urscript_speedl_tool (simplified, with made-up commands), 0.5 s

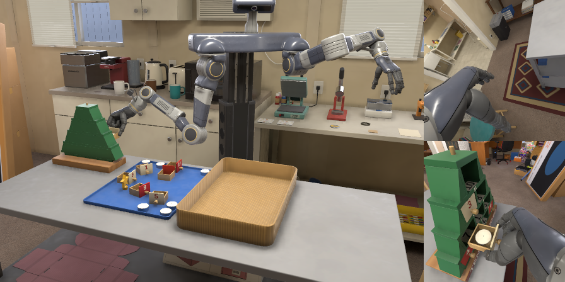R -450 506 1640, -21 81 -55, -93 0 36, 31, tips 13 14 124, 14 77 125, 7 45 62, -10 43 56, -22 42 51. L 736 293 1588, 0 100 0, -32 0 95, 96, tips 15 12 123, 21 -106 124, 4 -106 125, -13 -107 122, -28 -104 102. Base. Camera 629, 0 32 95, 100 0 0

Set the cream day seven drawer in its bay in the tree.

right: speedl(in_tool([0.043, -0.001, 0.036, 0.00, 0.01, 0.00]), a=5)
right: rq_move(212)
right: set_thumb([0.000, 0.000, 0.000])
right: set_index([0.000, 0.000, 0.000])
right: set_middle([0.000, 0.000, 0.000])
right: set_ring([0.000, 0.000, 0.000])
right: set_little([0.000, 0.000, 0.000])
left: speedl(in_tool([0.000, 0.000, 0.000, 0.00, 0.00, 0.00]), a=5)
left: rq_move(0)
left: set_thumb([0.000, 0.000, 0.000])
left: set_index([0.000, 0.000, 0.000])
left: set_middle([0.000, 0.000, 0.000])
left: set_ring([0.000, 0.000, 0.000])
left: set_little([0.000, 0.000, 0.000])
set_base([0.000, 0.000, 0.000])
